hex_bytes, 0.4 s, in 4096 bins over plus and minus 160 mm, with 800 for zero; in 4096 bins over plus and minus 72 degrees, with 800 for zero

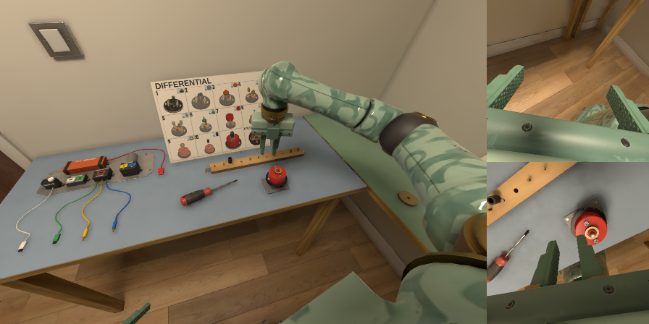R 77 379 429, -1 100 1, 100 1 -5, 25. L -211 625 40, 45 52 73, 88 -9 -47, 110. Base. Camera 1323, 0 71 71, 100 0 0

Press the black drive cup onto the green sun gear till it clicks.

9D24468427FB7F68A9C65800800800800800800000800800800
